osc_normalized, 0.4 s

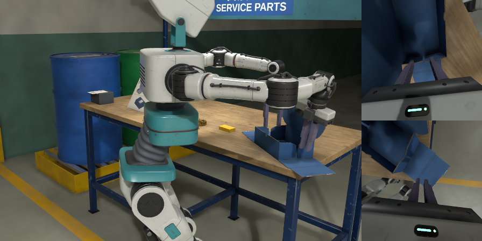R 508 -224 97, -2 21 -98, 46 -86 -20, 14. L 539 118 87, 1 0 -100, -100 1 -1, 53. Base. Camera -214 -1389 542, 20 94 -26, 98 -21 1

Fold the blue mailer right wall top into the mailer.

[0.070, -0.319, -0.175, 0.090, 0.093, -0.431, 0.92, 0.000, 0.000, 0.000, 0.000, 0.000, 0.000, 0.16, 0.000, 0.000, 0.000]
